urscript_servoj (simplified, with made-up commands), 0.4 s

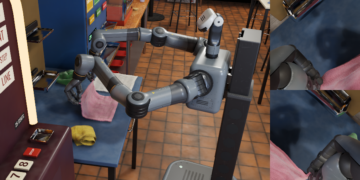R joints 103 16 -93 32 -74 72 -157, 673 80 877, -29 -7 -95, 93 21 -30, 0, tips 16 41 123, 24 51 125, 6 44 123, -13 48 121. L joints 60 68 -46 96 72 -89 51, 630 302 869, -30 -7 -95, -92 -23 30, 0, tips 14 -45 123, 24 -49 124, 6 -53 127, -13 -47 121. Torso joints 473. Base. Camera -99 1521 1705, 29 -83 -48, -94 -35 3
right: servoj([1.8003, 0.2828, -1.6215, 0.5507, -1.2924, 1.2571, -2.7445])
right: rq_move(255)
right: set_thumb([0.016, 0.041, 0.123])
right: set_index([0.024, 0.051, 0.125])
right: set_middle([0.006, 0.044, 0.123])
right: set_ring([-0.013, 0.048, 0.121])
left: servoj([1.0526, 1.1907, -0.8100, 1.6768, 1.2494, -1.5446, 0.8940])
left: rq_move(255)
left: set_thumb([0.014, -0.045, 0.123])
left: set_index([0.024, -0.049, 0.124])
left: set_middle([0.006, -0.053, 0.127])
left: set_ring([-0.013, -0.047, 0.121])
set_torso([0.473])
set_base([0.000, 0.000, 0.0000])

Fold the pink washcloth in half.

right: servoj([1.8662, 0.5743, -1.6733, 1.1409, -1.4630, 1.0434, -2.3874])
right: rq_move(254)
right: set_thumb([0.022, 0.073, 0.107])
right: set_index([0.022, 0.029, 0.114])
right: set_middle([0.006, 0.037, 0.119])
left: servoj([0.8856, 1.3827, -0.7444, 2.0272, 1.1393, -1.4154, 1.0842])
left: set_thumb([0.021, -0.077, 0.106])
left: set_index([0.023, -0.032, 0.115])
left: set_middle([0.006, -0.038, 0.119])
left: set_ring([-0.012, -0.048, 0.121])
